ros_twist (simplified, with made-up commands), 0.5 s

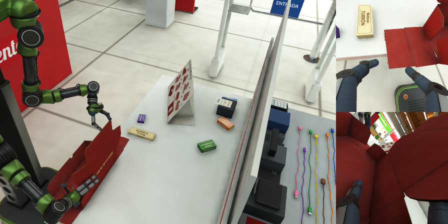R 561 -85 75, 27 96 0, 53 -15 84, 126, tips 0 -74 147, 12 73 146, -12 74 147. L 386 307 61, 60 -14 -78, -19 -98 2, 68, tips 0 38 146, 12 -37 147, -12 -58 146. Base. Camera 1170 -736 1261, -26 72 -65, 92 38 6

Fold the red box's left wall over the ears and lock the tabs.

right_twist: {linear: {x: 0.000, y: 0.000, z: 0.000}, angular: {x: 0.00, y: 0.00, z: 0.00}}
right_gripper: {position: 0.126}
right_thumb: {thumb_x: 0.000, thumb_y: -0.002, thumb_z: -0.003}
right_index: {index_x: 0.000, index_y: 0.000, index_z: 0.000}
right_middle: {middle_x: 0.000, middle_y: 0.000, middle_z: 0.000}
left_twist: {linear: {x: -0.006, y: 0.012, z: -0.027}, angular: {x: -0.01, y: -0.10, z: 0.01}}
left_gripper: {position: 0.055}
left_thumb: {thumb_x: 0.000, thumb_y: -0.009, thumb_z: -0.001}
left_index: {index_x: 0.000, index_y: 0.007, index_z: -0.001}
left_middle: {middle_x: 0.000, middle_y: 0.030, middle_z: 0.000}
cmd_vel: {linear: {x: 0.000, y: 0.000}, angular: {z: 0.000}}
